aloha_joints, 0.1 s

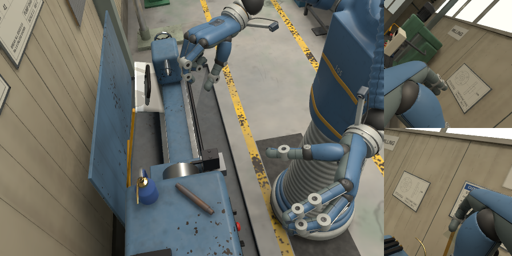R joints 108 11 100 87 50 53 -114, 772 232 696, 45 40 -80, 72 37 59, 39, tips 27 26 196, 30 110 179, 11 70 120, -18 64 106. L joints 159 -11 -44 137 -12 55 108, 628 608 680, 98 -9 -18, -10 -99 -9, 154, tips 26 17 196, 37 -167 199, 7 -168 200, -22 -169 194. Torso joints 560. Camera 817 930 1316, 0 -64 -76, -98 14 -11
[2.775, -0.197, -0.769, 2.389, -0.205, 0.952, 1.893, 1.00, 0.026, 0.017, 0.196, 0.037, -0.167, 0.199, 0.007, -0.168, 0.200, -0.022, -0.169, 0.194, 1.888, 0.200, 1.738, 1.522, 0.869, 0.931, -1.983, 0.25, 0.027, 0.026, 0.196, 0.030, 0.110, 0.179, 0.011, 0.070, 0.120, -0.018, 0.064, 0.106, 0.560]

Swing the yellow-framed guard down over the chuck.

[2.774, -0.198, -0.769, 2.388, -0.202, 0.949, 1.893, 1.00, 0.026, 0.017, 0.196, 0.037, -0.167, 0.199, 0.007, -0.168, 0.200, -0.022, -0.169, 0.194, 1.880, 0.271, 1.777, 1.525, 0.822, 0.930, -1.913, 0.18, 0.029, 0.036, 0.180, 0.030, 0.108, 0.178, 0.011, 0.070, 0.120, -0.018, 0.064, 0.107, 0.560]
